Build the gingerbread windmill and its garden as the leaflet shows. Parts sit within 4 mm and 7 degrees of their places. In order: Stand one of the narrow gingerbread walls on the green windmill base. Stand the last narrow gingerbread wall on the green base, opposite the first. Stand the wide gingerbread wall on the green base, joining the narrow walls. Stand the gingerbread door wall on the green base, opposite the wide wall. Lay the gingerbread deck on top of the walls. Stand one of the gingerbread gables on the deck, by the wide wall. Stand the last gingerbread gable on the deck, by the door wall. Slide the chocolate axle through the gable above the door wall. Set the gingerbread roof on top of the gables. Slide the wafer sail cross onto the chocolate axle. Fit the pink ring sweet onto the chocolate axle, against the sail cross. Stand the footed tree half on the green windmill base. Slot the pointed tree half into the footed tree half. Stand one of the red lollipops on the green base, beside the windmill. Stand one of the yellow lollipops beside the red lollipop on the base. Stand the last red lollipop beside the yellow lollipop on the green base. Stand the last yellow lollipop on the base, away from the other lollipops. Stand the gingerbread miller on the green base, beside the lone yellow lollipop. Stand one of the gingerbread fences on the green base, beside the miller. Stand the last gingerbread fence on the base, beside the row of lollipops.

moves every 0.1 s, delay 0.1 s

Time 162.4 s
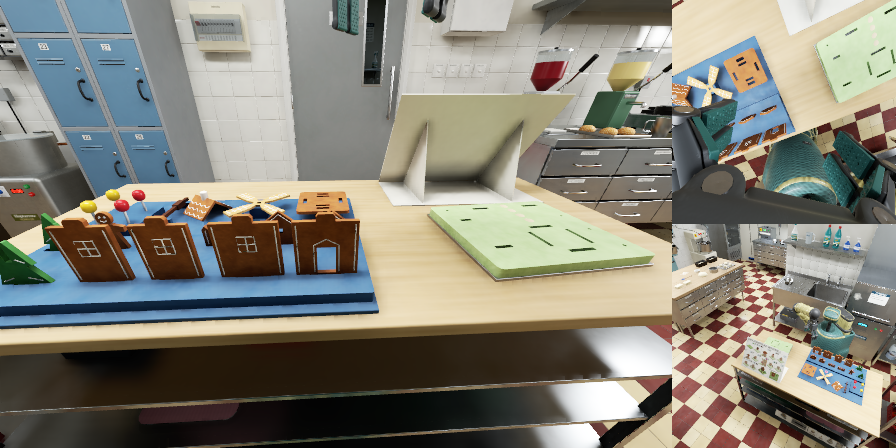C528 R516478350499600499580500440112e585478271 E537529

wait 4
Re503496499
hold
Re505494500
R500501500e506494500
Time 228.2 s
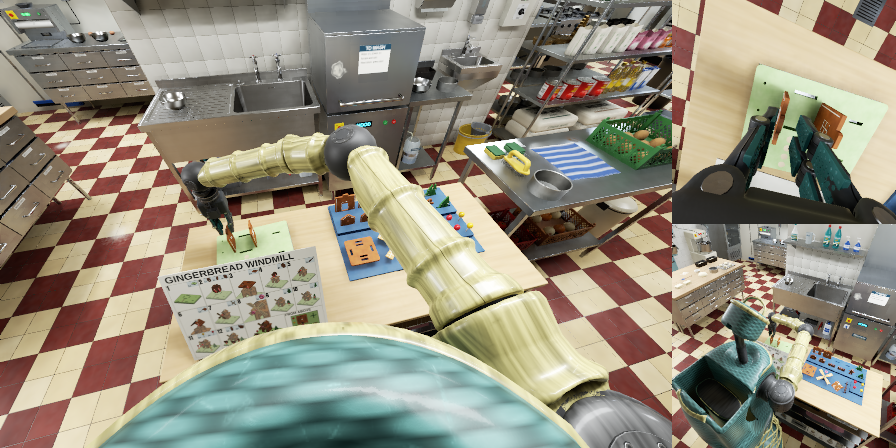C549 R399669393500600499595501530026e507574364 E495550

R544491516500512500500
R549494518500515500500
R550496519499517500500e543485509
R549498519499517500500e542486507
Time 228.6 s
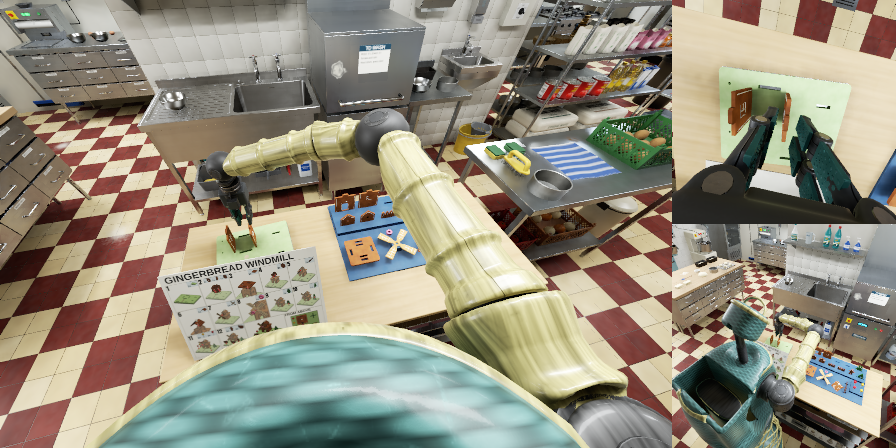C549 R418665400499600499599501511026e524567369 E495550

R549498519500517499500e540491506
R549499518500517499500e541492504
R550499519499517500500
R550499519499517500500
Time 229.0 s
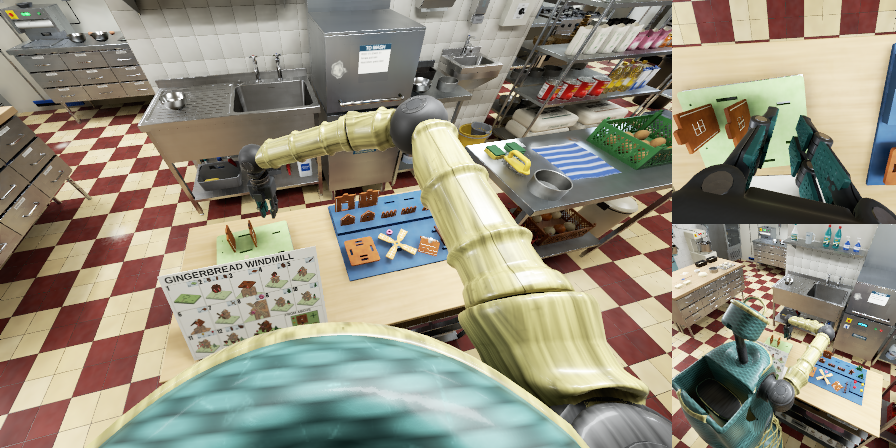C549 R440664408499600499599501485026e542562372 E495550

R550500519500517500500
R549500519500517499500
R549500518499517499500
R549501518500517500500
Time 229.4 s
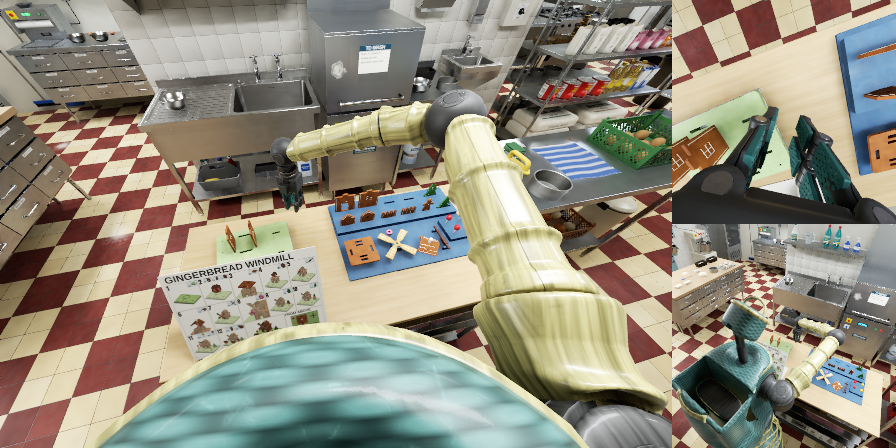C549 R462664417499600499591500460026e560560372 E495550

R549501520500517500500
R549501519500517499500
R549501519500517499500
R548501519500517500500
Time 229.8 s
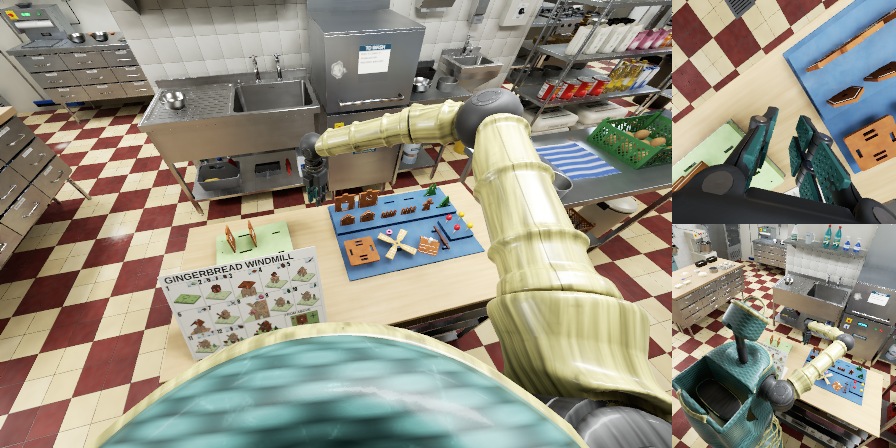C549 R484665425499600499578500437026e576558370 E495550

R548501519500517500500
R549501520500517500500
R549501521500517500500
R548502521500517499500
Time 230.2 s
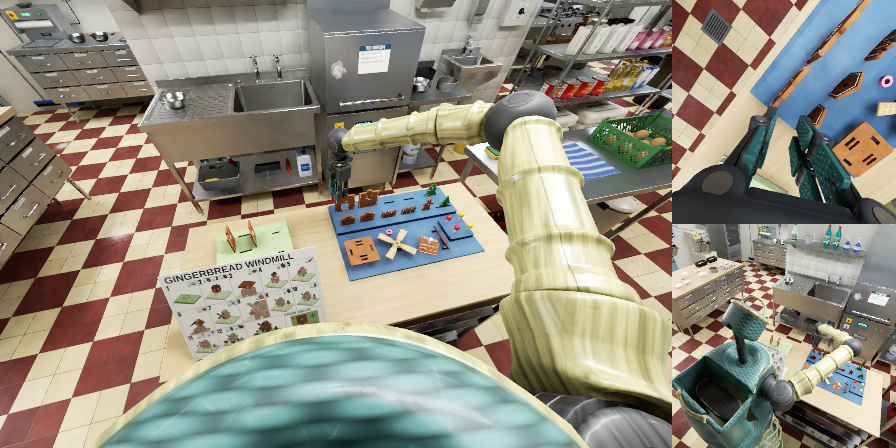C549 R505666434499600499558500419026e590558367 E495550

R546502520500517499500
R545502521500517500500
R541502519500515500500
R535503515500512499500
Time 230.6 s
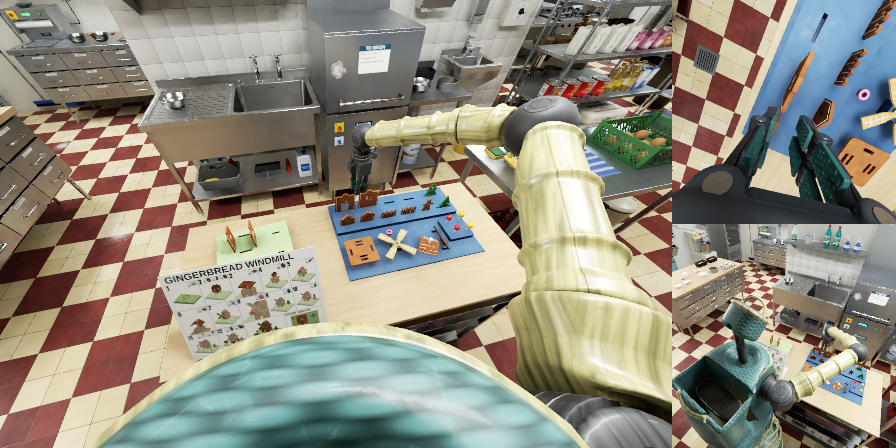C549 R526667443499600499535500406026e599559364 E495550

R526503510500509499500
R517502506500506500500
R509501503500504500500
R503500501
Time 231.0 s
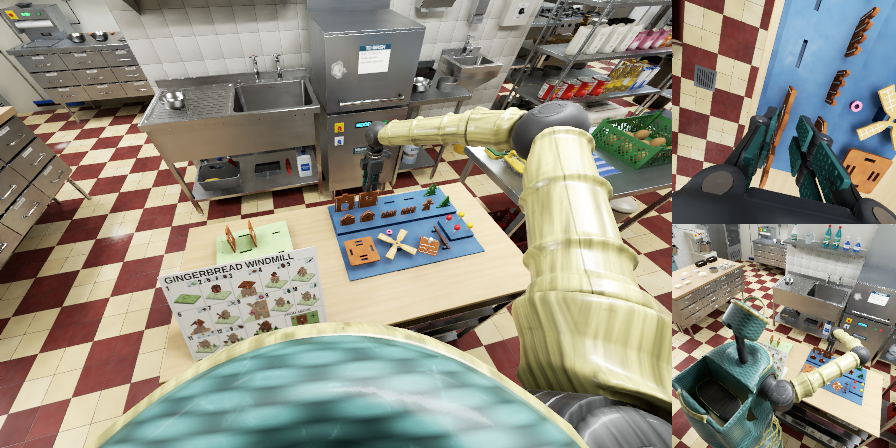C549 R536668447499600499523499403026e604561362 E495550

hold
R499499500
hold
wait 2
R498499499
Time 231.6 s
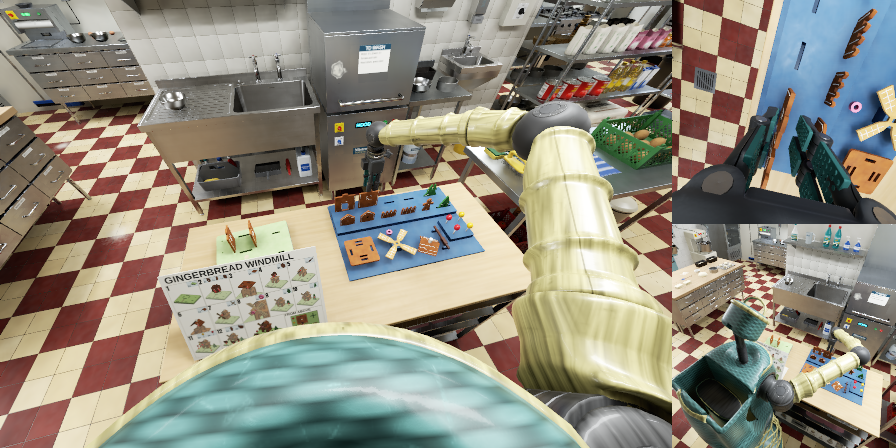C549 R537668448499600499523499403026e604561362 E495550

hold
hold
R500500500
hold
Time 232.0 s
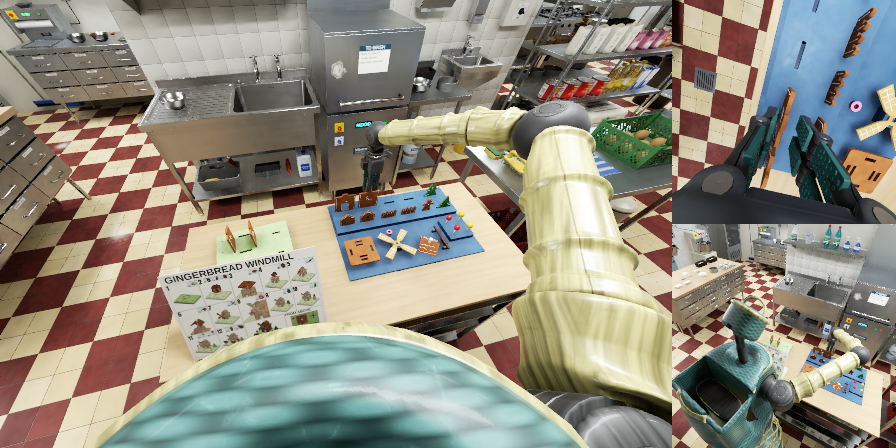C549 R536668448499600499523499403026e604561362 E495550

hold
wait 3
R499507499
R500515499
R500519500
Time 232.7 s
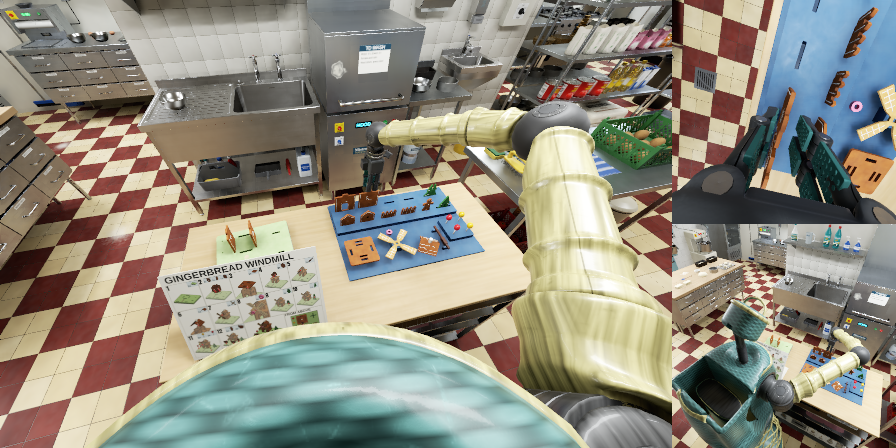C549 R536669448499600499523499403026e604562362 E495550

R499519500
R499516499
R500511500
R501505500
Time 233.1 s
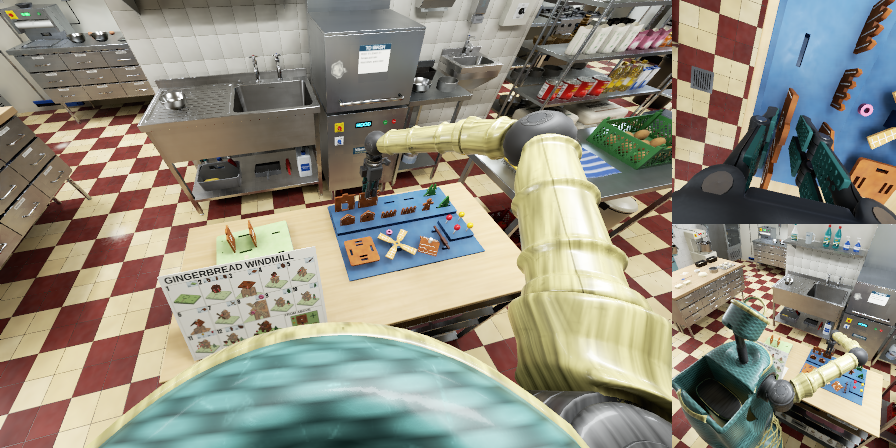C549 R536677447499600499523499403026e602566363 E495550

R500502499
hold
R500500500501500500474
R500499500
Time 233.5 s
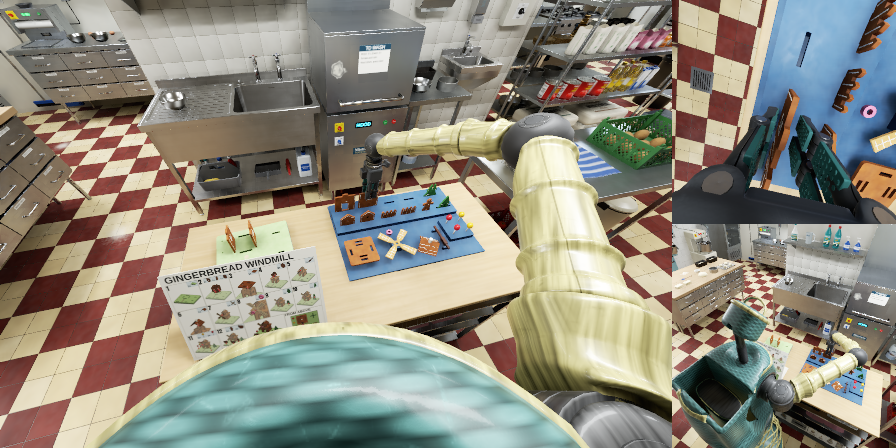C549 R536679447499600499523499403026e602567363 E495550

hold
hold
hold
hold
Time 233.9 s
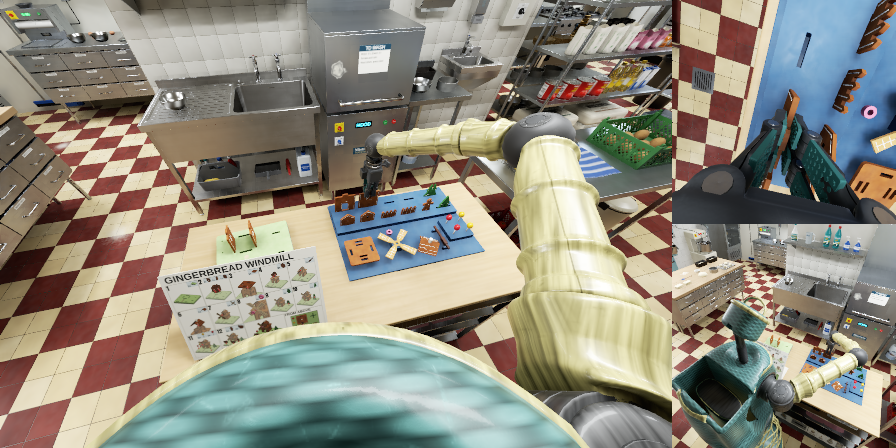C549 R536679447499600500523500403006e602567363 E495550

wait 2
R499499500
R499493500
R500485500
R500481499
R499483499
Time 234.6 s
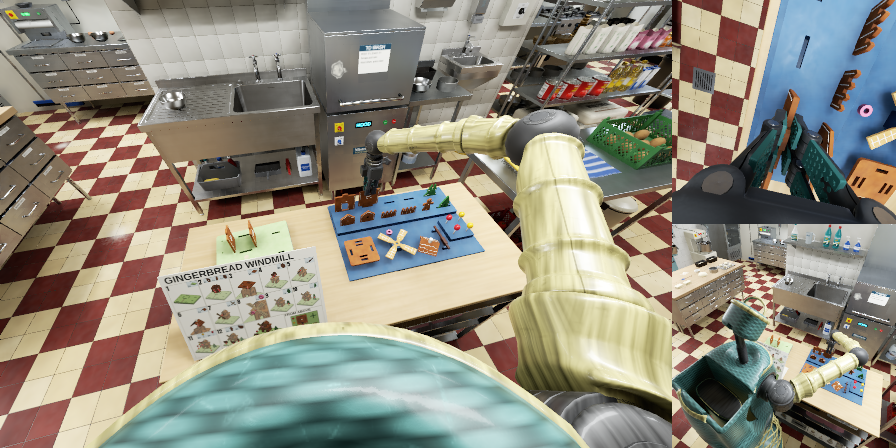C549 R537675447499600499523500403006e603565363 E495550

R499490500
R499497500
hold
hold
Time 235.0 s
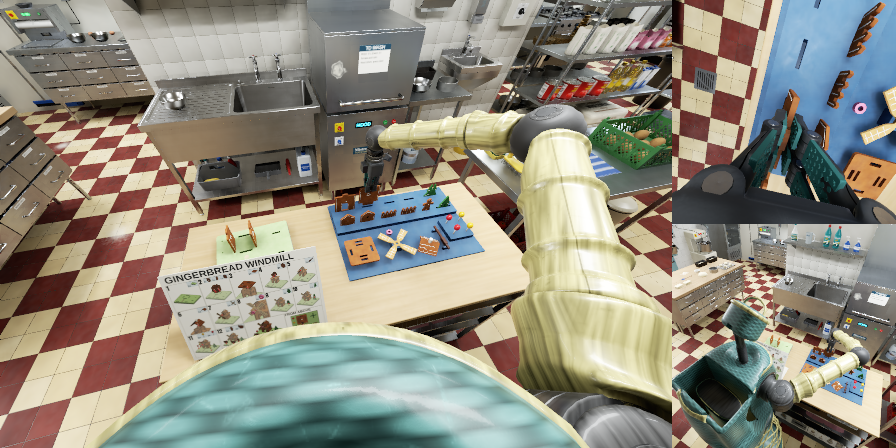C549 R536671447499600500523500403006e604563362 E495550

R490494509
R479489518
R463489515500499499500
R451492506
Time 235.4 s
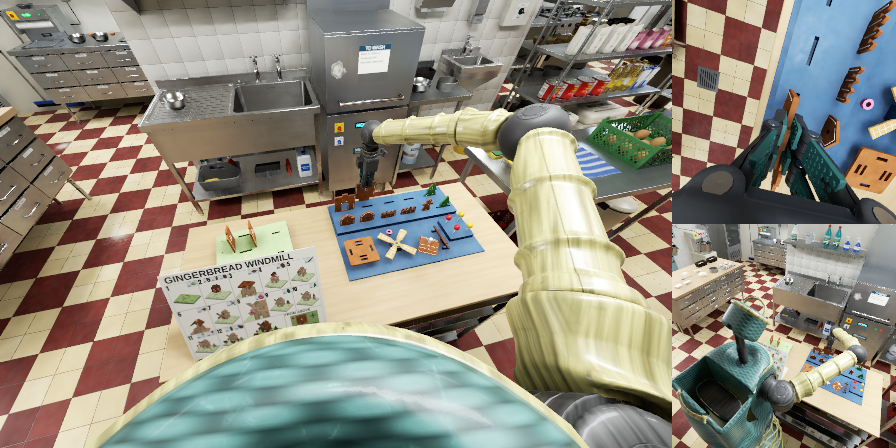C549 R530668452499600499523499403006e598563364 E495550

R445492498
R445493494500499500500
R446494491
R446496490500499501500
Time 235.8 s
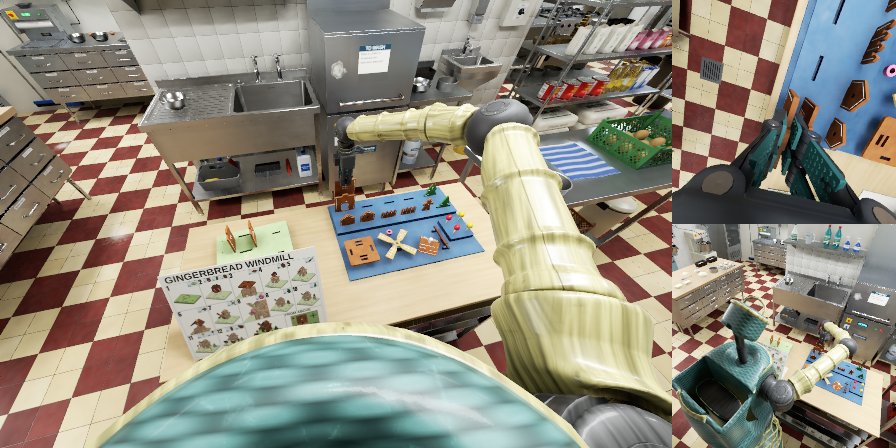C549 R507665452500600499524499403006e583563369 E495550

R446497488501499501500e467496505
R447497487e465495504
R447497486500499500500
R447498485500498500500
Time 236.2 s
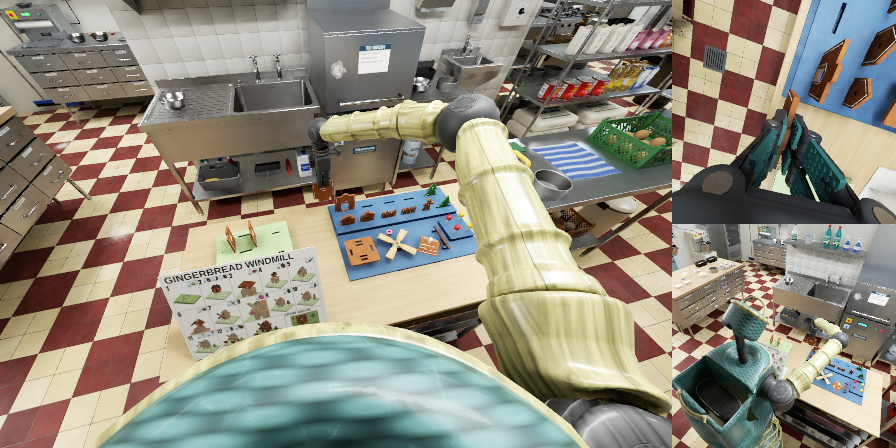C549 R483664446499600500525500403006e567562372 E495550

R447499484
R448498484
R448498483
R448499482500499501500
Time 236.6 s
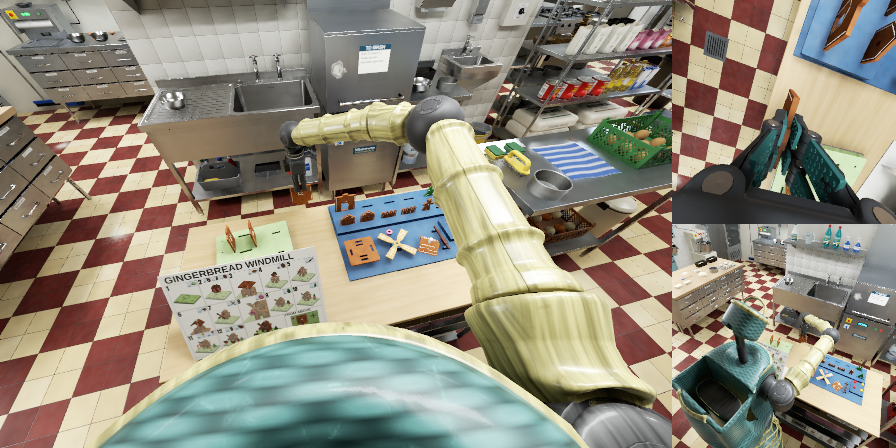C549 R460664439500600499527499404006e551563372 E495550

R448500481
R449501480501499500500
R449501479501499500500
R449502477
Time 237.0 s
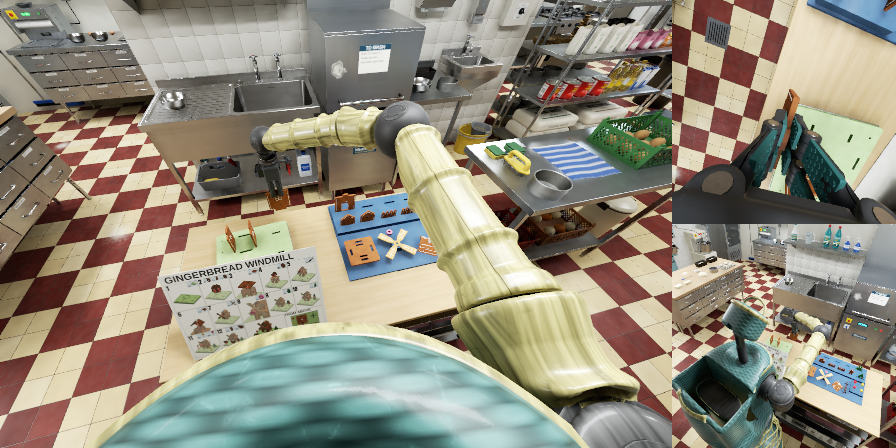C549 R437664431500600500528500404006e534565371 E495550

R451503476500499500500
R452504475
R454505473501499501500e464504490
R458508470501499501500e469504490
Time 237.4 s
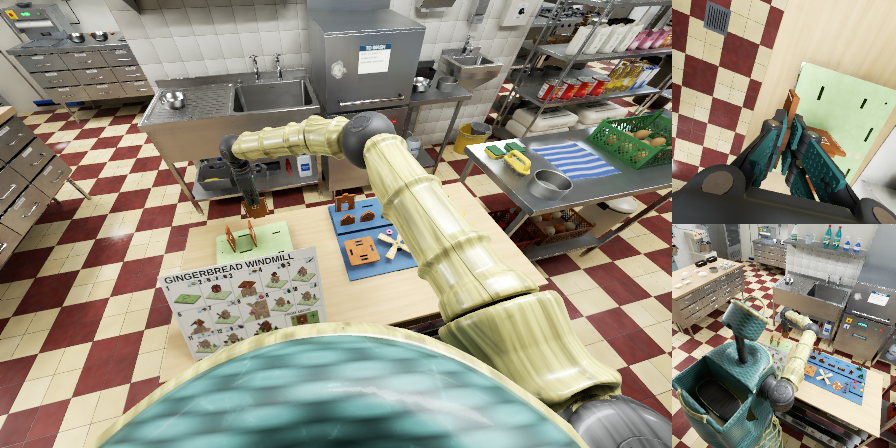C549 R415666420500600499529499404006e517568367 E495550

R469509470e477504493
R479510474500499500500e486502494
R489508481
R496506487
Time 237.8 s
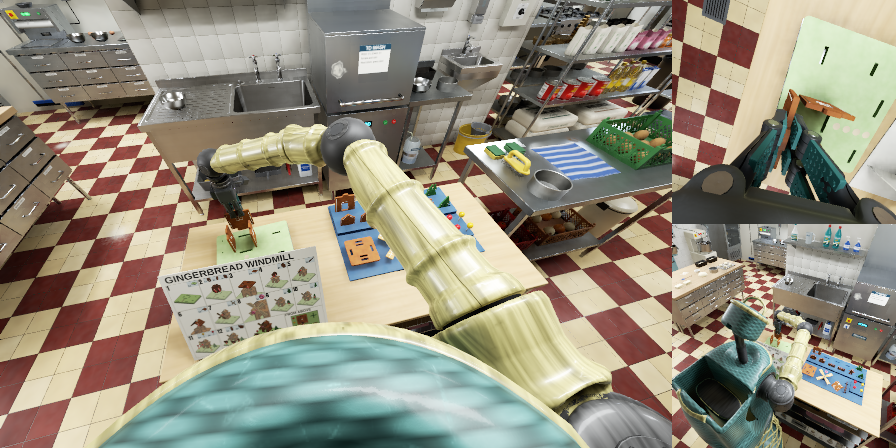C549 R403670408500600500531500405006e506569363 E495550

R499503493
hold
hold
hold
hold
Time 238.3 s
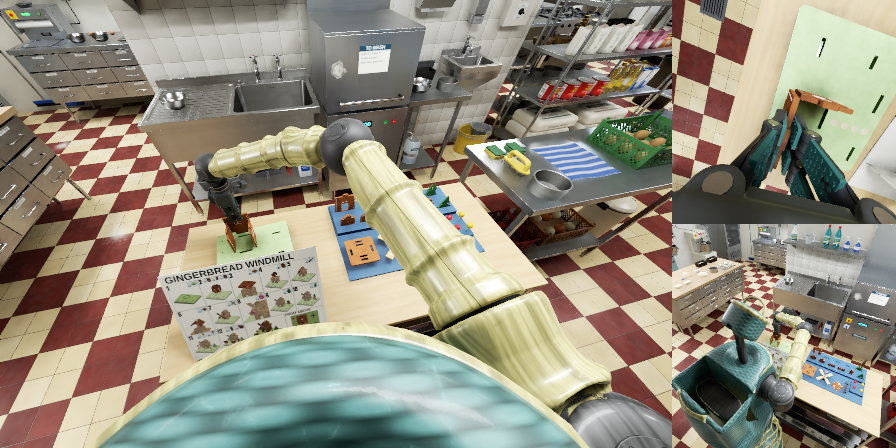C549 R402671406500600500531500405006e505570363 E495550

hold
R501500500
hold
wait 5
R501504498499500500500
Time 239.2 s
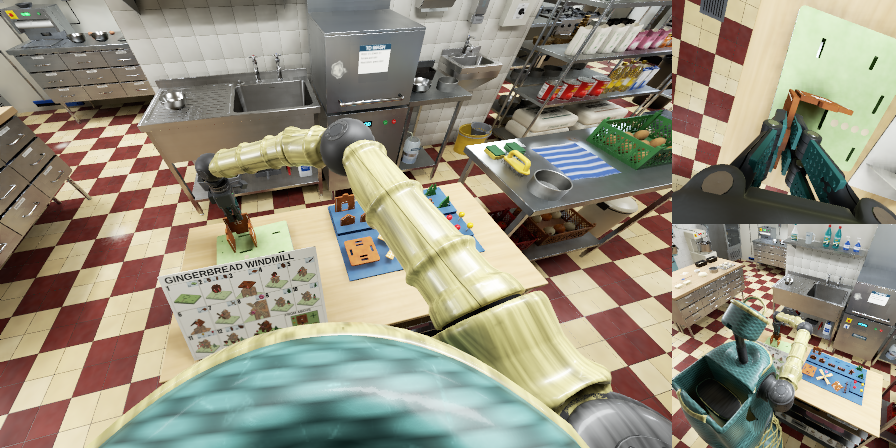C549 R402671406500600500531500405006e506570363 E495550

R502508497
R502509498499500500500
R501506500
R500507500
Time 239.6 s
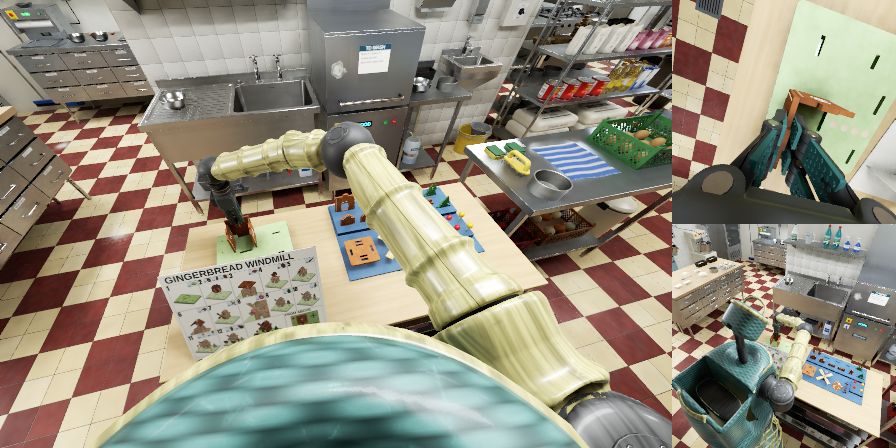C549 R403675405500600498531499405006e506572363 E495550

R500509499
R500511499
R500511500
R500507500
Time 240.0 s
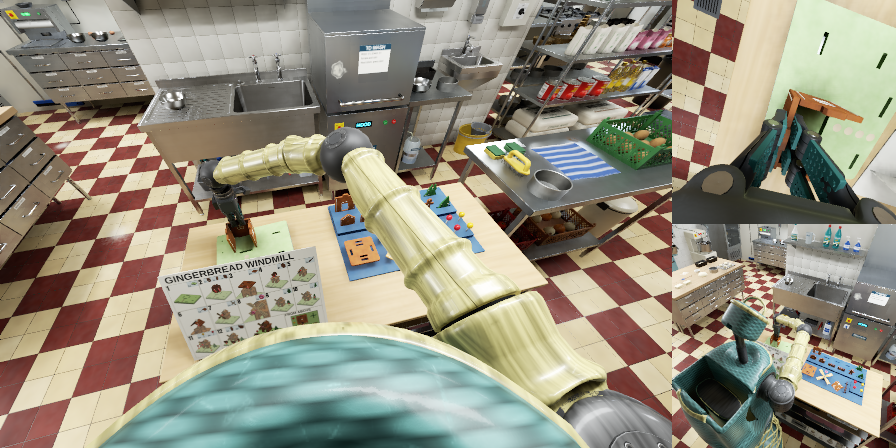C549 R403679405500600499531499405006e505574363 E495550

hold
hold
hold
hold
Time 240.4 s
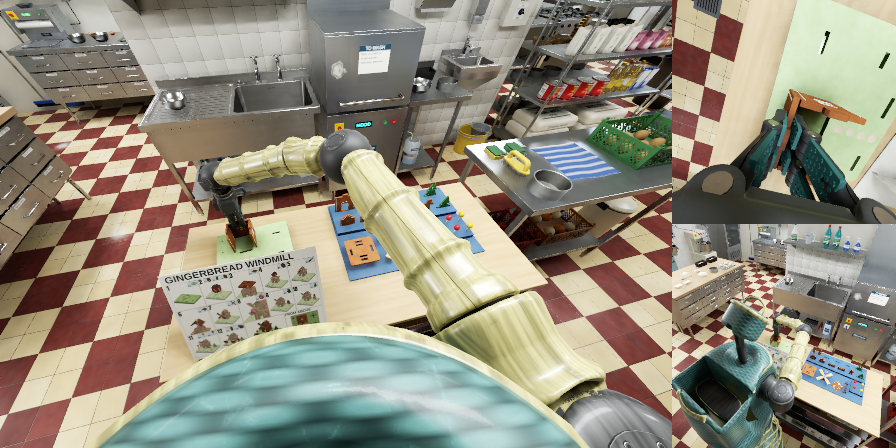C549 R403679405500600499531499405006e505575363 E495550

hold
R500502500500500500516
hold
hold
hold
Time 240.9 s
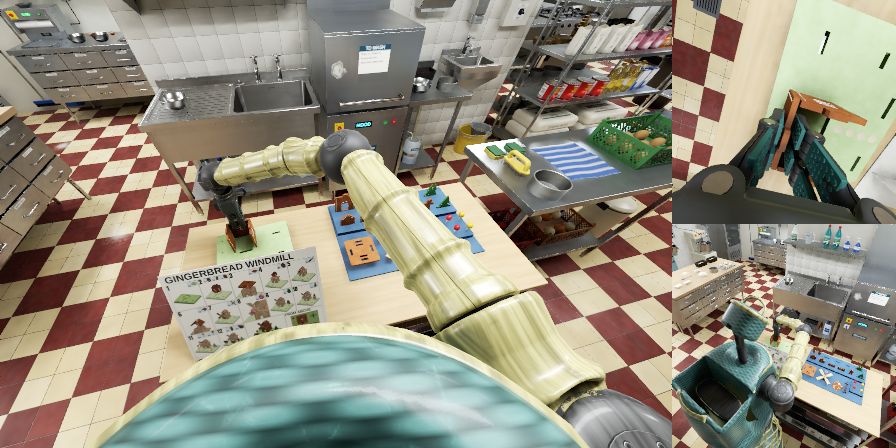C549 R403680405500600499531499405022e505576363 E495550

R500492499
R500480499
R501475501
R504478501
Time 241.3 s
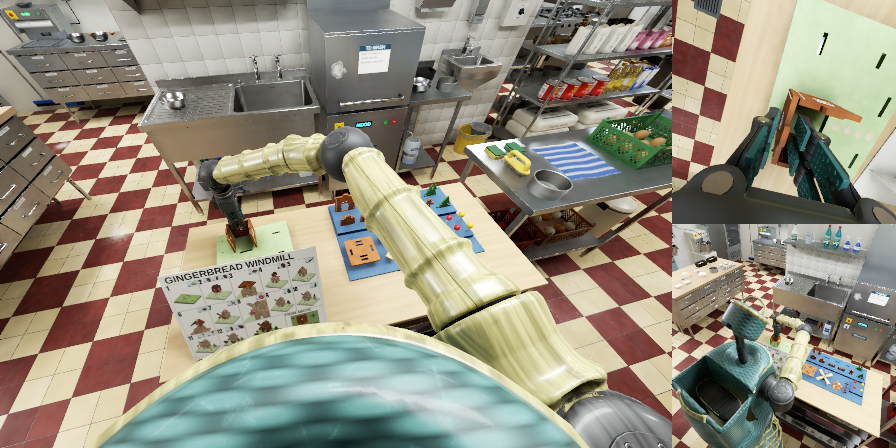C549 R403676405500600499531499405022e506573363 E495550

R514483505500500500504
R528487510
R540492514
R546494516499501500500
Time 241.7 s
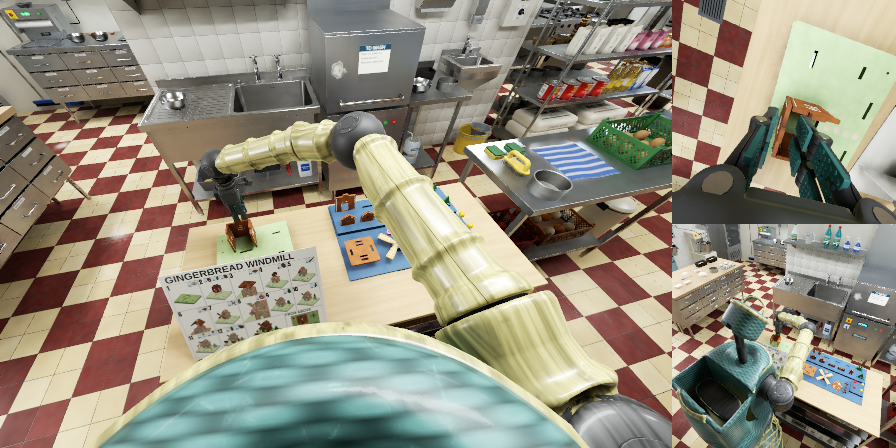C549 R410668408500600499531499405026e513566366 E495550

R548496516e540488509
R549496517500501500500
R549497517500501500500
R549498517499502499500
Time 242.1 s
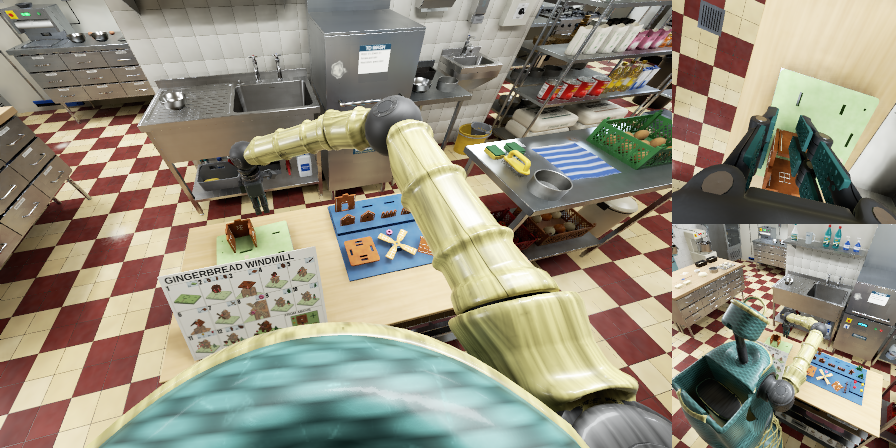C549 R431666415499600499529500404026e531561370 E495550

R549498517
R549498517500501500500
R548499516500501500500
R549499516
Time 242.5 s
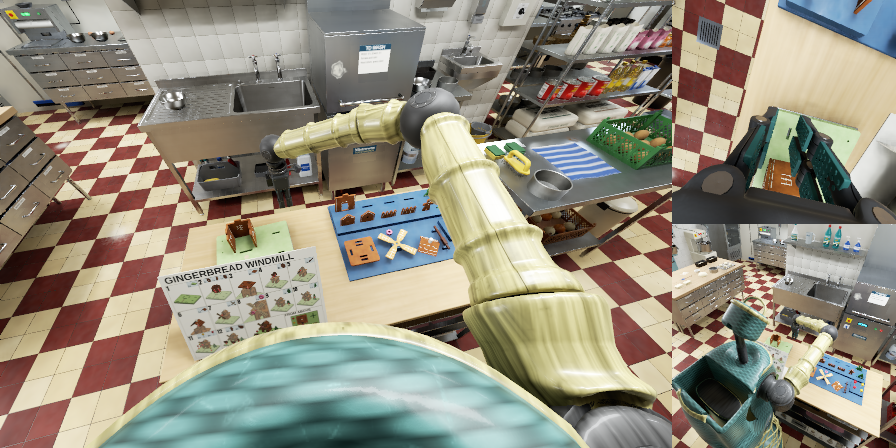C549 R452665422499600499527499404026e549559372 E495550

R549500517500501499500
R549500517500502499500
R548501517
R548501517500501500500
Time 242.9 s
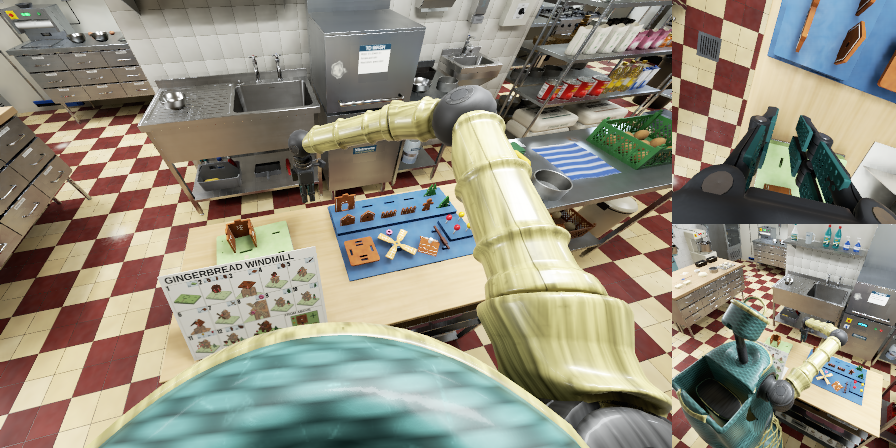C549 R474665430500600499526499403026e566557371 E495550

R548503516500501500500e531499495
R548505515500502500500
R544505513
R537504511
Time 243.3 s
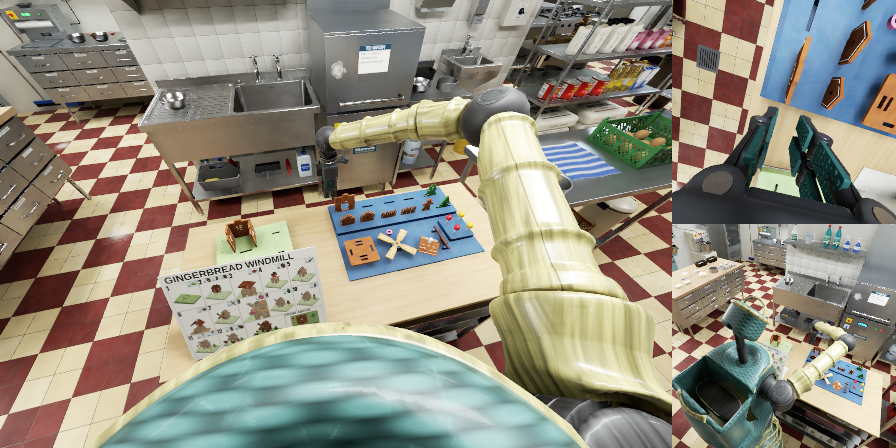C549 R495666437499600499524499403026e580558369 E495550

R528503509
R520502506
R512501503
R504500501
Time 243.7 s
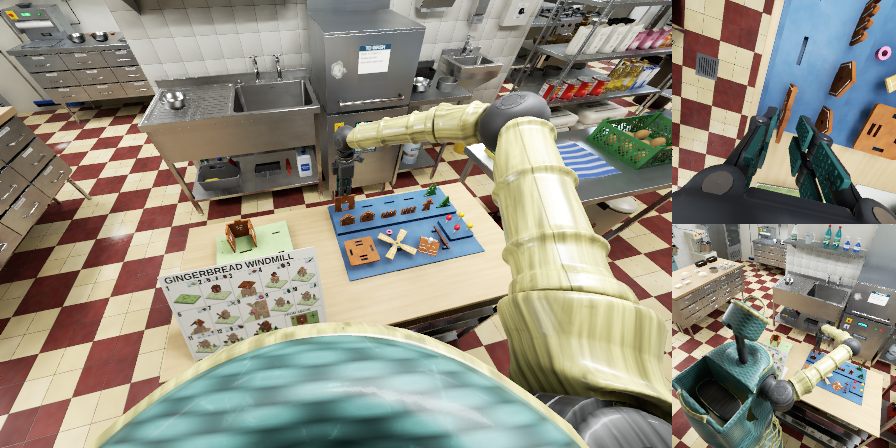C549 R509668441499600499523499403026e588559367 E495550

R500499500
hold
hold
hold
hold
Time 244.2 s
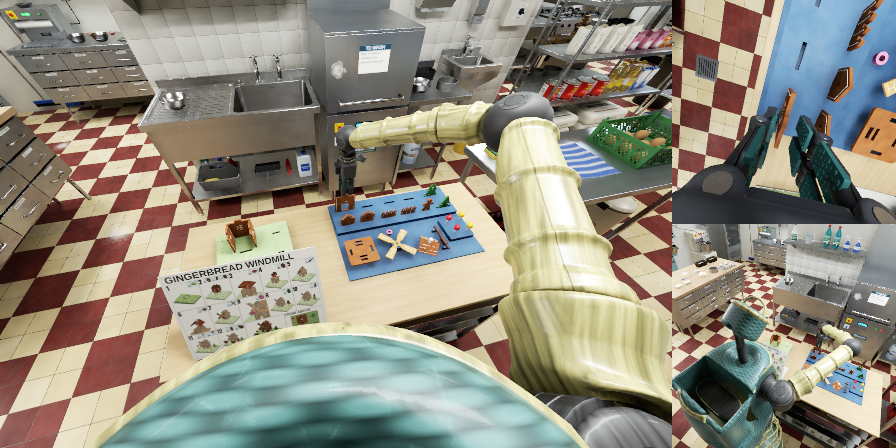C549 R510668441499600499523499403026e589559367 E495550

R499500500
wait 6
R499507499500501500500
R499515499
R499519499
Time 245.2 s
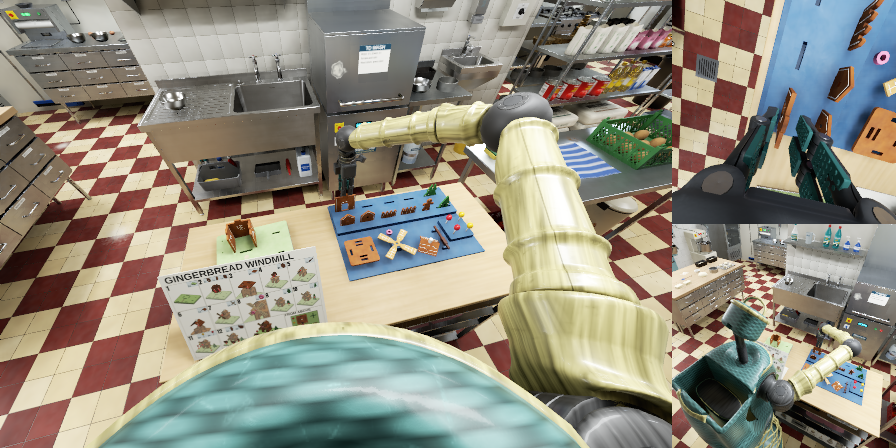C549 R510669441499600499523499403026e588560368 E495550

R499518499
R500515499
R500511499500500499500
R500506500
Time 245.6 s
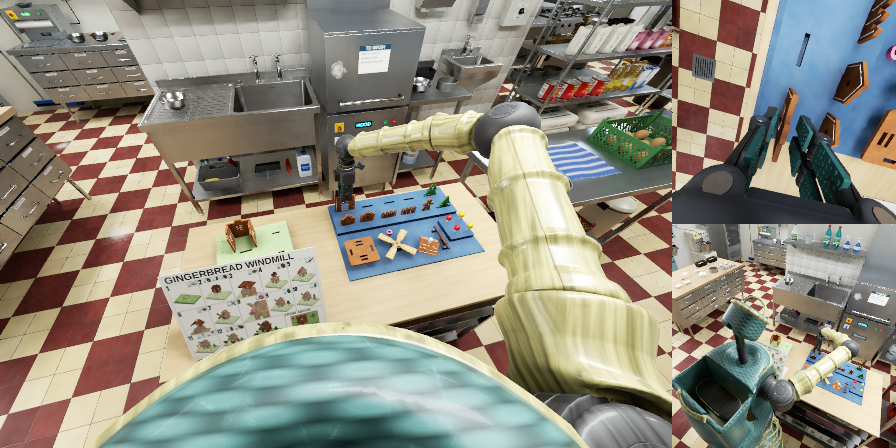C549 R510677441499600499522499403026e587564368 E495550

R500502500500500500500
hold
R500499499500500500474
hold
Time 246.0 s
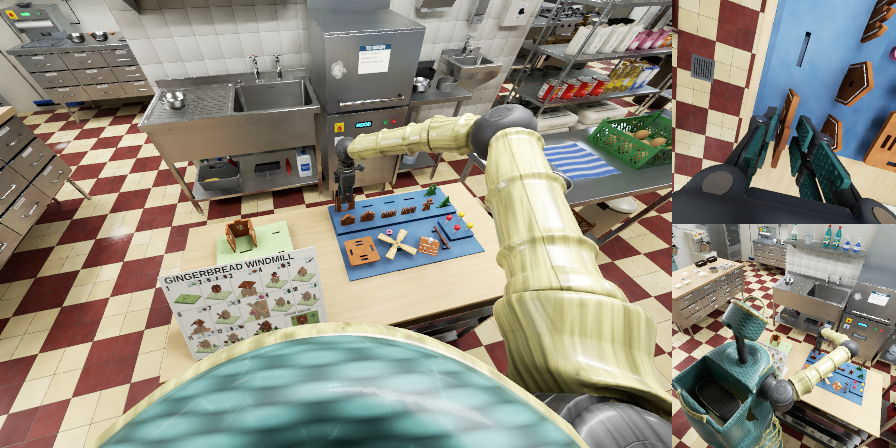C549 R510679441500600499522499403026e586565368 E495550

R500500500
hold
R500500500
hold
R500499500
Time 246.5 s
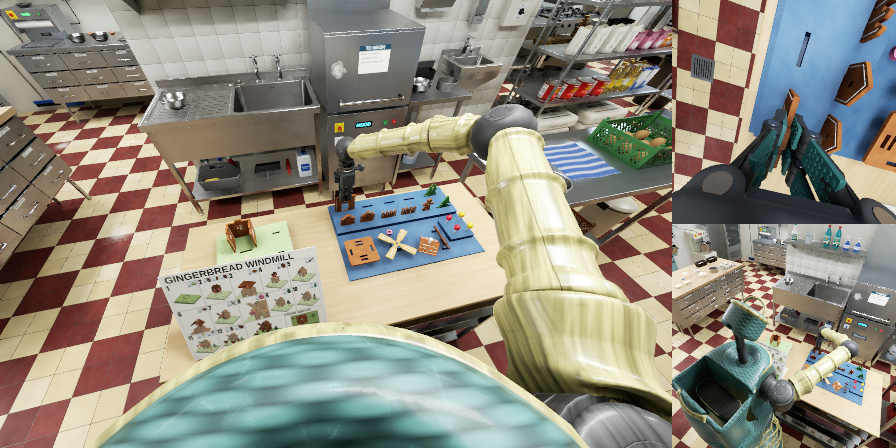C549 R510679441500600499522499403006e586565368 E495550

R500493500
R500486500
R499482500
R499483499
